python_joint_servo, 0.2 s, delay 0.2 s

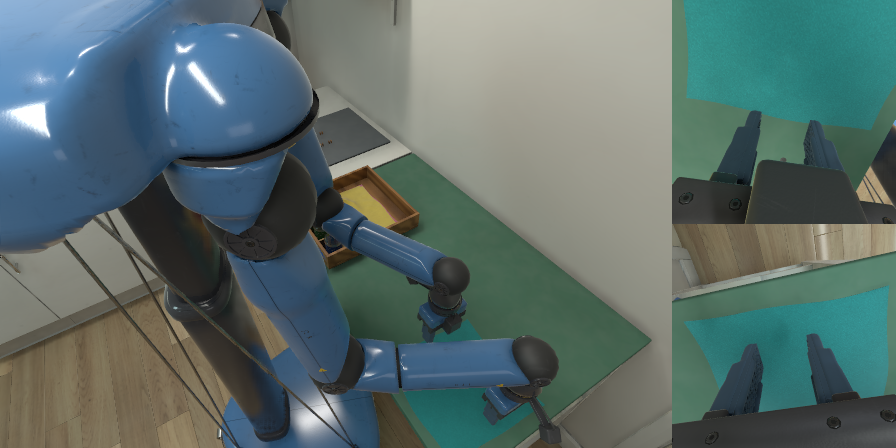R joints 9 2 93 0 -95 -119, 448 -276 77, 1 0 -100, -94 -34 -1, 44. L joints -46 11 82 0 -93 -25, 378 -88 75, 1 0 -100, -94 -34 -1, 44. Torso joints 774. Base. Camera 132 -509 920, 5 70 -71, 99 -14 -7
right.servo_j([0.162, 0.039, 1.627, -0.002, -1.657, -2.079])
right.gripper.move(0.044)
left.servo_j([-0.798, 0.191, 1.431, -0.006, -1.615, -0.428])
left.gripper.move(0.044)
torso.move(0.774)
base.move(0.000, 0.000, 0.000)

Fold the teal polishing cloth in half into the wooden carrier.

right.servo_j([0.164, 0.041, 1.601, -0.003, -1.634, -2.081])
left.servo_j([-0.798, 0.194, 1.407, -0.005, -1.594, -0.428])
